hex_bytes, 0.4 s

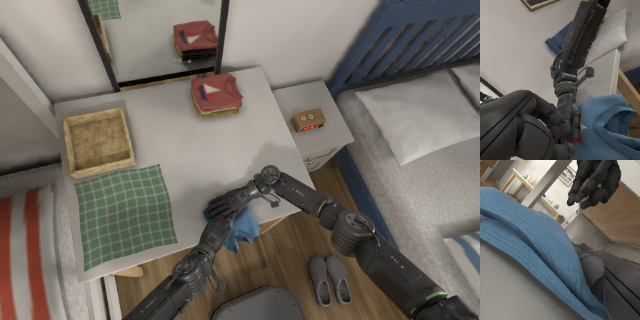R 103 984 228, -36 91 -20, -79 -41 -45, 23, tips 42 88 62, 23 119 82, 4 128 86, -14 122 81, -33 104 71. L 75 871 136, 16 95 28, -45 32 -83, 13, tips 13 -27 104, 20 -50 105, 5 -54 105, -8 -34 55, -18 -33 50. Base. Camera 1748, 14 91 39, 99 -15 0

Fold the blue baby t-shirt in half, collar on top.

800800800800800800B828008008007F37F880B7EB8047FA7EF8017FB8008008007B77DBA2A6F682D8D1DB58008448148037D38138007F8811800800800800800800800800800
